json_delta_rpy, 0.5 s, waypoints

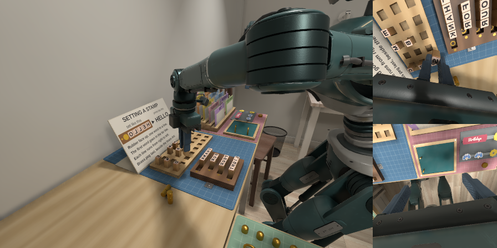R 331 -118 232, 0 0 -100, 0 -100 0, 110. L 478 260 90, 0 0 -100, -78 62 -1, 15. Base. Camera 281 717 387, 35 -84 -40, -92 -38 -1

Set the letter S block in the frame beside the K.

{"right": {"position": {"x": -0.1, "y": 0.1, "z": -0.1}}, "left": {"position": {"x": -44.9, "y": 3.4, "z": -21.6}, "rotation": {"roll": 0.0, "pitch": 0.2, "yaw": 32.6}, "grip": 0.00}, "base": {"forward": -0.1, "left": 0.0, "turn_left": 0.0}}
